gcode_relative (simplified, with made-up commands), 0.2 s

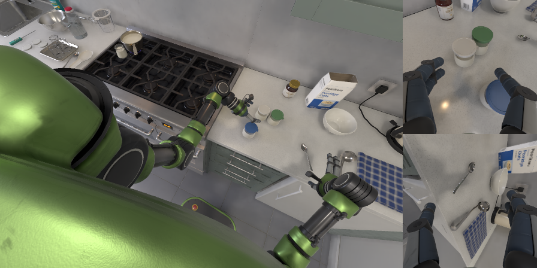R 516 -301 117, 76 0 -65, 65 0 76, 126, tips 0 -75 146, 12 74 147, -12 74 147. L 664 65 99, 58 -54 -61, -69 -73 0, 93, tips 0 56 145, 12 -55 147, -12 -55 147. Camera 89 33 824, 40 24 -89, 52 -86 0

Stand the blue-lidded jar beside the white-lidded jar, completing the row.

T2 G91 G1 X-40.0 Y4.0 Z4.1 A0.2 B0.0 C2.5 S94.2
